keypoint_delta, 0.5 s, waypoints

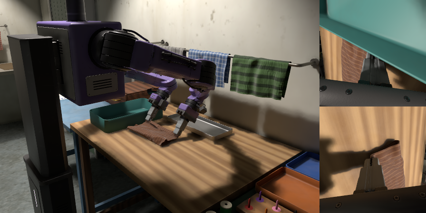R 75 501 1132, -49 79 -38, -62 -61 -48, 2. L -58 501 1299, -49 79 -38, 63 62 48, 2. Base. Camera 536, 0 32 95, 100 1 0

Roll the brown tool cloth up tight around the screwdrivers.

R502511502508510506485485487 L502511500512512509483482487 B500500500
